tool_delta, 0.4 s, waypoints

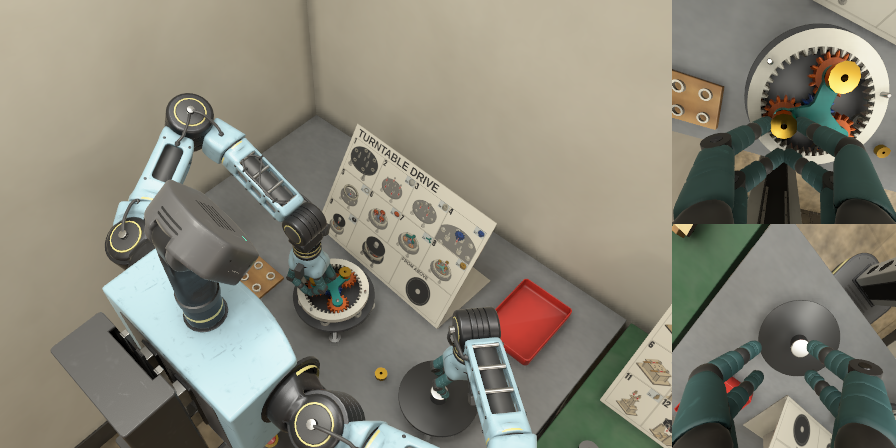R 196 1159 506, 0 100 0, -100 0 -2, 46, tips 19 -31 131, 19 31 131, -19 31 131, -19 -31 131. L -101 1201 764, 0 100 0, 90 0 -44, 20, tips 18 18 131, 19 -18 131, -19 -5 127, -19 6 127. Base. Camera 1310, -3 79 61, 100 4 0

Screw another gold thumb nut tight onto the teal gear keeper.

R500500500500499500499i500500500m500500500r500500500 L500499499500500508485t499485494i501523489m500509495r500491495 B500500500
